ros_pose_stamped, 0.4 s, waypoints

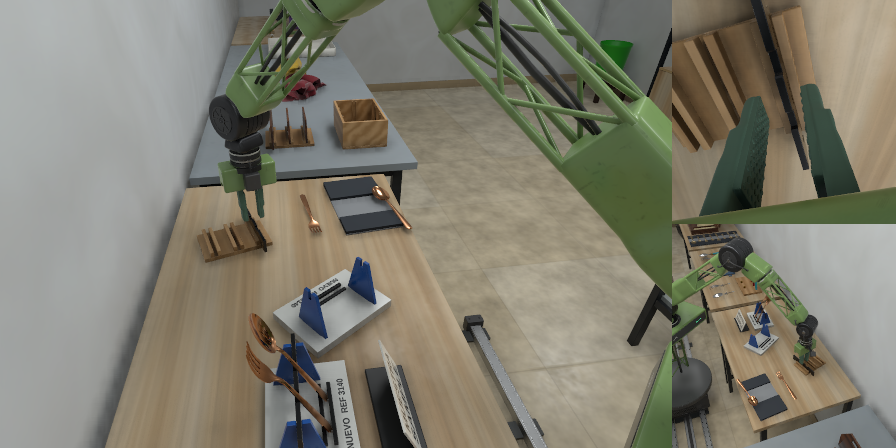R 952 87 50, 0 1 -100, -40 -92 -1, 25. Base. Camera 247 581 582, 56 -62 -55, -74 -67 -1
pose: {position: {x: 0.9519, y: 0.0865, z: 0.0502}, orientation: {x: -0.979, y: 0.203, z: 0.000, w: 0.003}}
gripper: {position: 0.0250}
base: {forward: 0.0000, left: 0.0000, turn_left: 0.000}

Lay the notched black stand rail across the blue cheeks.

pose: {position: {x: 0.9522, y: 0.0868, z: 0.0242}, orientation: {x: -0.979, y: 0.203, z: -0.002, w: -0.002}}
base: {forward: 0.0000, left: -0.0001, turn_left: 0.000}
